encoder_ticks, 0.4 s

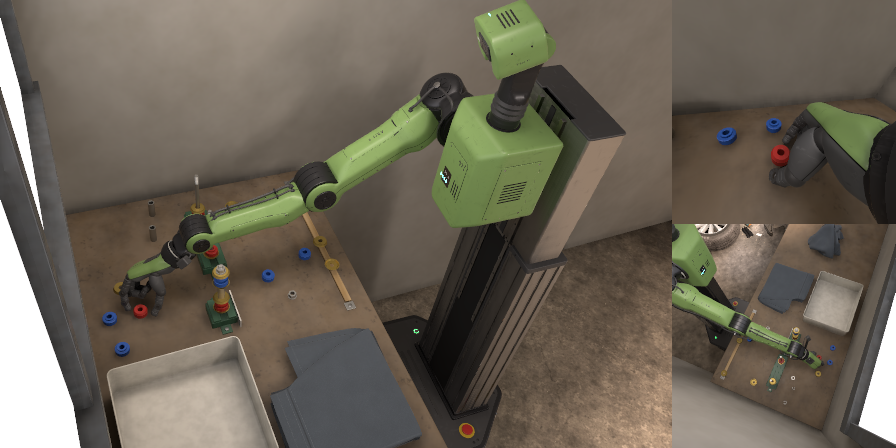R joints 53 -3 29 -37 39, 778 -99 819, 22 41 -88, 88 -47 0, 29, tips 15 17 124, 15 77 125, 6 44 74, -10 40 66. Torso joints 687. Base. Camera 811 847 2109, -31 -61 -73, -93 34 11
2656,2018,2376,1624,2494,29,15,17,124,15,77,125,6,44,74,-10,40,66,687,0,0,2048

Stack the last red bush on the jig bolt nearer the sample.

2656,2017,2377,1623,2494,10,15,30,124,15,65,125,6,44,74,-10,40,66,687,0,0,2048
